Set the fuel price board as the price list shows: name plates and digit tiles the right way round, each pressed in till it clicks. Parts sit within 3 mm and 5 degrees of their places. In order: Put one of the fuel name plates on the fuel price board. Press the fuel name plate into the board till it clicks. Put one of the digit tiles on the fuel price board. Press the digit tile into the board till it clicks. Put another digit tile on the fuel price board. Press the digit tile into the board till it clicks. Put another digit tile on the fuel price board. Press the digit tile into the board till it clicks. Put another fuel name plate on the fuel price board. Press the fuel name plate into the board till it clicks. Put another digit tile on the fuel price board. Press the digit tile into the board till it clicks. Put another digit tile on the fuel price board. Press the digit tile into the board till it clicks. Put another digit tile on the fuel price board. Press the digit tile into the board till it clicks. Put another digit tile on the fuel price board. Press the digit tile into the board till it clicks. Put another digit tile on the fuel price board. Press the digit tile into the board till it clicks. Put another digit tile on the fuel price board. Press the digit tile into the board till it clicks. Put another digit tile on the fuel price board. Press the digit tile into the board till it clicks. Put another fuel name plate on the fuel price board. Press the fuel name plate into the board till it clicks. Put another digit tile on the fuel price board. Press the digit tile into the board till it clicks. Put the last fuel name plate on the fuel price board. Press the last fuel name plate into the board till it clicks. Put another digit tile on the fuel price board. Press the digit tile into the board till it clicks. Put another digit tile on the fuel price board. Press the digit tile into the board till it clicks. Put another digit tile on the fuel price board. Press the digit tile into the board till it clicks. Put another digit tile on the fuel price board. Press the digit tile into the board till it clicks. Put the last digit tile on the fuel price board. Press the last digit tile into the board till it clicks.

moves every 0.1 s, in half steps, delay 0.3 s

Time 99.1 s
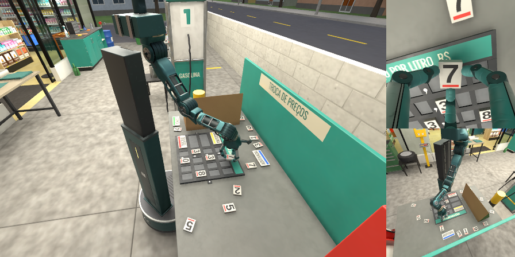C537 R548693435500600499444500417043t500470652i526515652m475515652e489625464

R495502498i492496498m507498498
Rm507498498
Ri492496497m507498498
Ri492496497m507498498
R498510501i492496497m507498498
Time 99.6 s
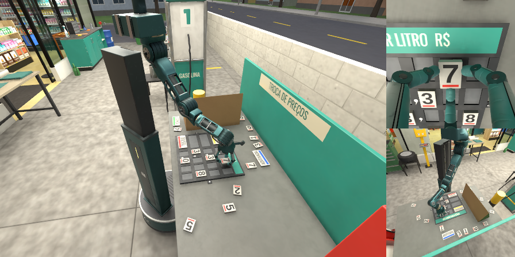C537 R541696432500600500463500407043t500469652i526515652m475515652e489623461

R497518499i493497498m507498498
R499518498i493497498m507498498
R500512500t500504499i494497498m505498498
R500506500t500501500i498499500m502499500
Rt500499500i501500500m499500500
Rt500499500m499501500
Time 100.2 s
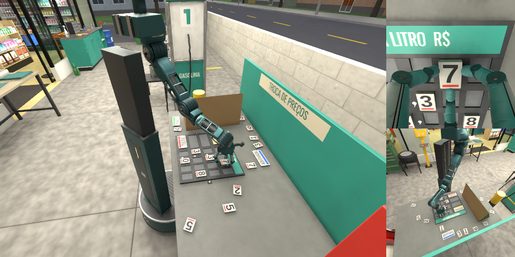C537 R541699432500600500463500407043t500469652i526515652m475515652e489622460

Rt500498500i502501500m498501500
Rt500498500i502501500m498501500
Rt500498500m498501500
Ri502501500m498501500
Rm498501500
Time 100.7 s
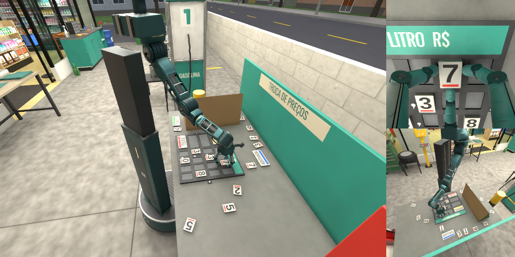C537 R541700432500600500463500407047t500467653i528516653m473516652e490622460

hold
R500498500
R500486500
R500476500t500503500i497498500m502499500
R501480502t500509500i492495500m507496500
R501492502t500512500i489494500m510494500
R503500501t500511500i490494500m510494500
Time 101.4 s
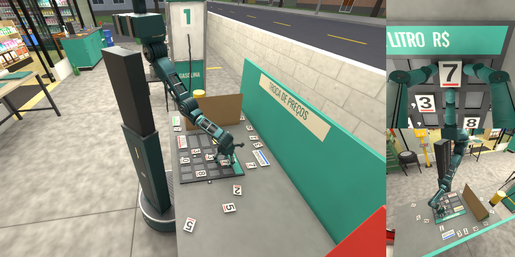C537 R541699432500600500463500407053t500465653i530517653m470517652e489622460

Rt500504499i495497498m504497499
R503502501t500502500i498499500m501499500
Rt500502499i498499499m502499499
Rt500505499i494496498m506497498
R500502500t500501500i499500500m501500500
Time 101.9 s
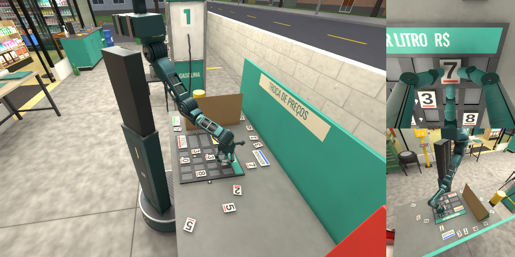C537 R541697432500600500463500407027t500479652i519511653m480511652e489622460

R500508500t500502499i496498499m503498499
R500514500t500498501i502501501m499501501
R498526501i502501501
R500534500
R500536500i504502502m499501502
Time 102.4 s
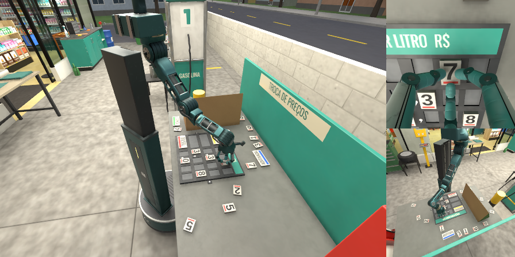C537 R541697432500600500463500407020t500481652i515509652m483510651e490622460

Rt500497502
Rt500499501i500500501m500500501
Rt500503499i496498498m504498498
R500530500i496498499m504498499
R500506500t500497500i502501500m499500500
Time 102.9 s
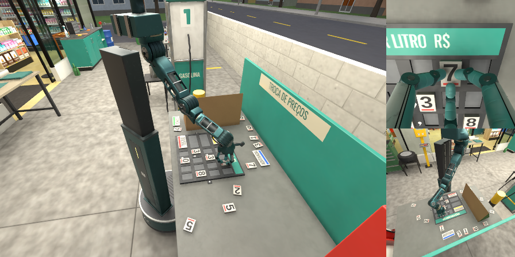C537 R541699432501600500463500407019t500482651i514508651m483510651e492619458

R501480502498500501500t500486503i513508503m489507503
R520466519494486497500t500480503i520511503m482510503
R539462542486468492500t500484502i516509502m485509502
R557460569480450488500t500492500
R569456587477438483500i504502500
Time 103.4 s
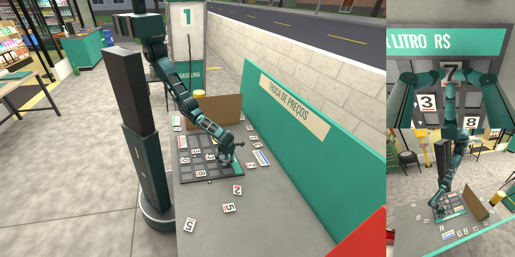C537 R542698432500600500463500407024t500478651i516509651m482510651e490622460

R576454595473434481500
R575454594471432477500
R572450593469432474500
R566448594468432472500
R562446596467434470500
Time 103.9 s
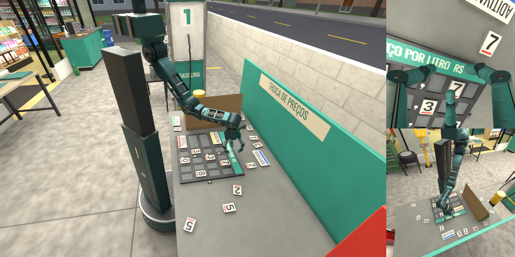C537 R557687449515598486505485401058t500463652i532518653m468519653e493627474

R560444595466432468500
R557442594465430469500
R554438593464430472500
R550436594462428473500
R543434595461426476500
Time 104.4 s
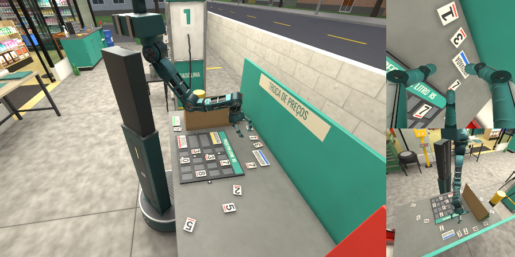C537 R575673472550584478550452428058t500463652i532519653m467519653e493631489

R538436598459426479500
R535436597456426483500
R529438594456428488500
R523442590456430490500
R516448583458436494500
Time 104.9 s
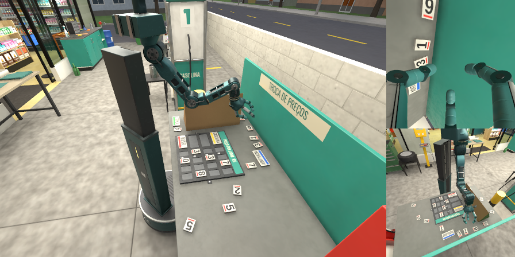C537 R588656497576565495564424489058t500463652i532519653m467519653e495632500

R510456577459444495500
R506464565464452497500
R501472556470458499500
R499478551472464499500
R498480549472466499500
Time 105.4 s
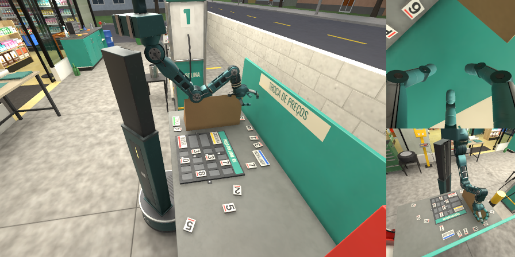C537 R593642520577561517546428552058t500463652i532519653m467519653e500627510

R494482551470464500500
R489484554469460501500
R485486559465458503500
R479490562463458504500
R477496561464458506500
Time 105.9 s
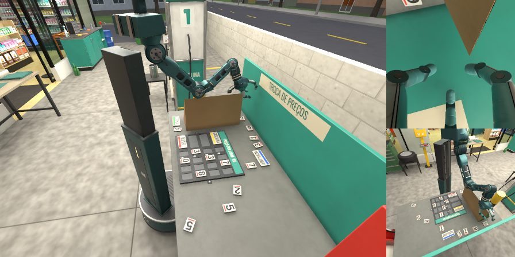C537 R593636534570567526522446581058t500463652i532519653m467519653e503623518

R472504557467462507500
R467512552469464506500
R460518552468464509500
R449530556466460512500
R435542561463458516500
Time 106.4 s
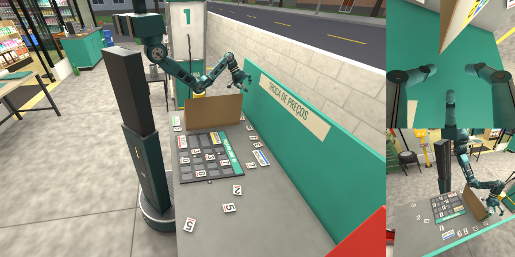C537 R587635549556578527491474596058t500463652i532519653m467519653e503620527

R423558559462458519500
R415566556466458521500
R408574549470460521500
R409578541472462520500
R409580534477464520500
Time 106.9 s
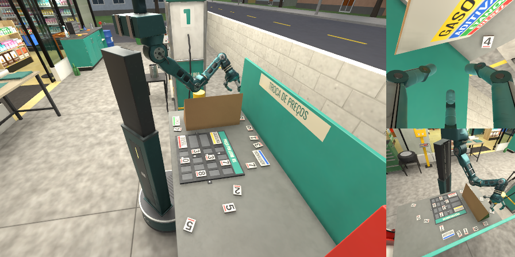C537 R573644563538591517459500591058t500463652i532519653m467519653e495623536

R412578531480464518500
R419574527485466515500
R426568523489468513500
R435560520492472511500
R441554517494474510500
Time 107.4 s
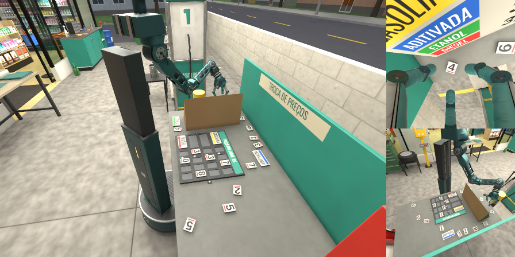C537 R549664573518598504430510571058t500463652i532519653m467519653e482629538

R444550515496474509500
R447550511498474508500
R447550511498476508500
R447548511499476507500
R447544511499476507500
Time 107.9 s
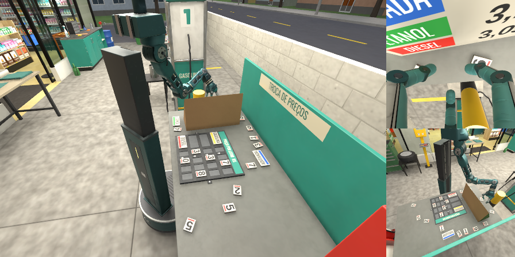C537 R532679578508600500414507550058t500463652i532519653m467519653e473635535

R452540508501478506500
R463532504500484504500
R474522503500488504500
R488510502
hold
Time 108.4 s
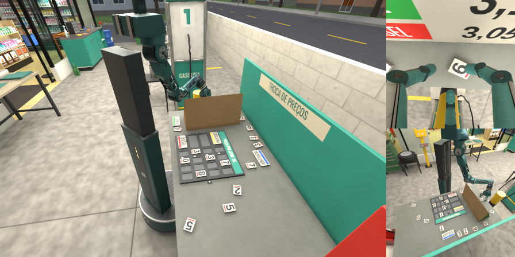C537 R519691581502600500405502530058t500463652i532519653m467519653e465639531

hold
hold
R497524499
R495544498
R494546497
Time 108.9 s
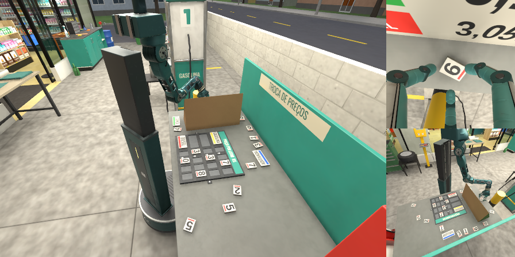C537 R515694581500600500403500525058t500463652i532519653m467519653e464640529

R497532499
R498518501
hold
hold
Rt500502500i497498500m503498500
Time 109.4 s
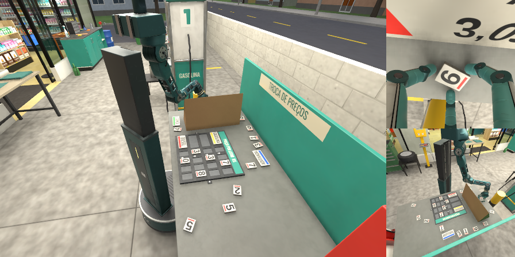C537 R514703581500600500403500525058t500463652i532519653m467519653e463640529

Rt500508500i495497500m505497500
Rt500510500
Rt500505500i495497500m505497500
Rt500503500i495497500m505497500
Ri496498499m504498499
Rt500505498i493496497m507496497
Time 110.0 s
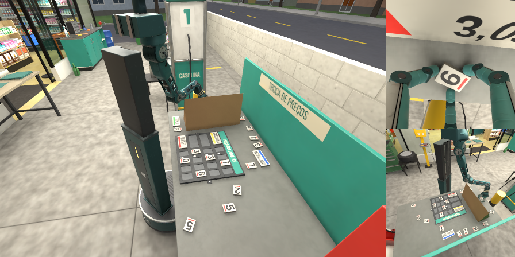C537 R514703581500600500403500525048t500470652i528516653m471517653e463640529

hold
R500498500
R500488500
R500478500
R500466500
R500462500
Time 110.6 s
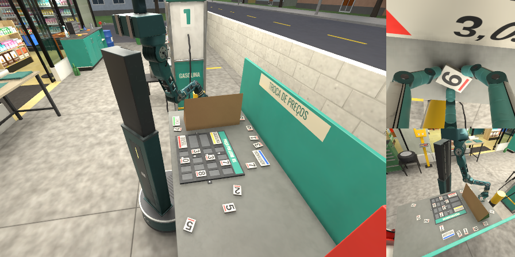C537 R514703581500600500403500525042t500472652i526515652m474515652e463640529

R500472500
hold
hold
hold
R507488496503508498500
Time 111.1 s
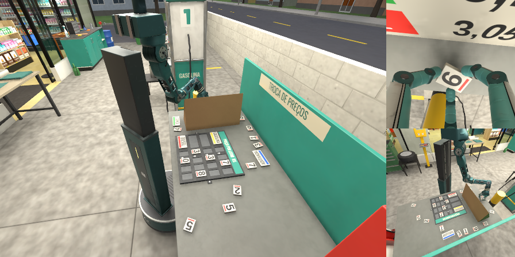C537 R514695581500600500403500525042t500472652i526515652m474515652e463640529

R513474490508516493500
R518458483512526489500
R521446477516534487500
R523434471521540484500
R525428468524544482500
